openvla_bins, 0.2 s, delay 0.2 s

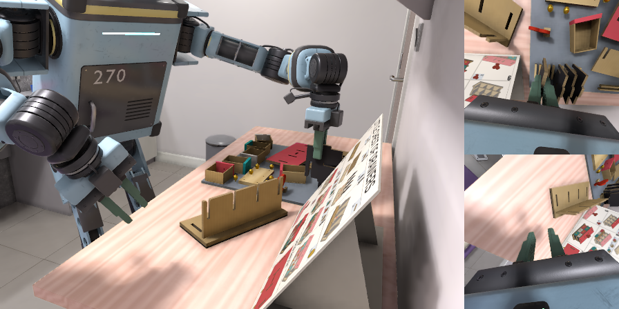R -173 93 628, 41 66 63, 64 -70 31, 26. L 217 -3 905, -2 94 33, 55 -27 79, 5. Base. Camera 426, 3 -94 -33

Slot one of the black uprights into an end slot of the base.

128 128 128 128 128 128 61 102 122 130 128 177 145 0 128 128 128
